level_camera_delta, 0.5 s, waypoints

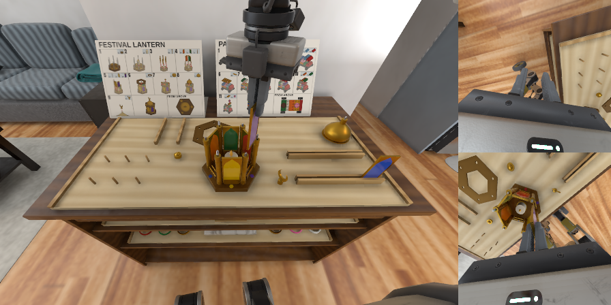R 54 178 296, 0 100 0, 87 0 -49, 4. L -459 234 101, 0 100 0, 45 0 89, 30. Base. Head -9 46. Camera 428, 0 72 70, 100 0 0

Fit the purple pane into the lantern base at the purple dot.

R501561500500501500502 L500500500
